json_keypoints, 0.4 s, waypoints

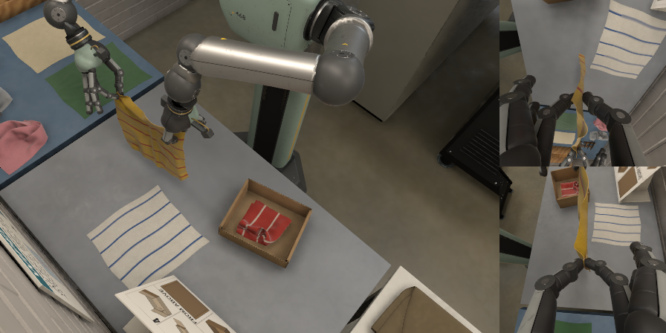R 503 -192 309, -1 62 -78, 100 3 1, 0, tips 0 -6 145, 23 78 145, 0 9 148, -23 87 141. L 503 34 311, 1 -16 -99, 100 1 0, 0, tips 0 8 146, 23 -77 145, 0 -9 148, -23 -77 145. Base. Camera 903 499 1202, -44 -26 -86, -62 78 8
{"right": {"points": [503.9, -266.8, 402.8, 493.0, -192.6, 308.6, 513.0, -192.1, 308.8], "thumb": [0.0, -6.4, 145.1], "index": [23.0, 77.8, 145.1], "middle": [0.0, 9.3, 147.9], "ring": [-23.0, 87.0, 141.4]}, "left": {"points": [502.3, 53.1, 429.5, 513.1, 33.7, 311.1, 493.1, 33.4, 311.1], "thumb": [0.0, 7.7, 145.7], "index": [23.0, -77.5, 145.1], "middle": [0.0, -8.7, 147.8], "ring": [-23.0, -77.4, 145.1]}, "base": [0.0, 0.0, 0.000]}

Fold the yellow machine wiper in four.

{"right": {"points": [503.2, -266.8, 404.0, 492.2, -194.0, 308.6, 512.2, -193.5, 308.8], "thumb": [0.0, 10.7, 136.1], "index": [23.0, 78.4, 144.7], "middle": [0.0, -19.3, 132.7], "ring": [-23.0, 89.0, 140.0]}, "left": {"points": [502.3, 54.7, 429.3, 513.1, 33.6, 311.2, 493.1, 33.4, 311.1], "thumb": [0.0, -11.0, 135.9], "index": [23.0, -77.4, 145.2], "middle": [0.0, 19.2, 132.0], "ring": [-23.0, -77.4, 145.0]}, "base": [0.1, 0.0, 0.000]}
